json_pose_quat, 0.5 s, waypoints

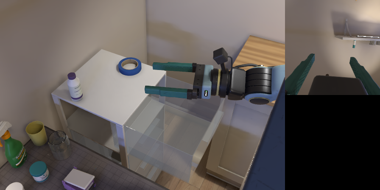R 651 22 1325, 95 30 -7, -30 95 2, 80. Camera 387 495 1796, 38 -60 -70, -86 -51 -3
{"arm": {"position": [0.651, 0.022, 1.325], "rotation": [0.674, -0.104, 0.723, 0.109], "gripper": 0.080}}

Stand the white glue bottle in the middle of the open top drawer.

{"arm": {"position": [0.714, -0.003, 1.332], "rotation": [0.627, 0.091, 0.729, 0.260]}}
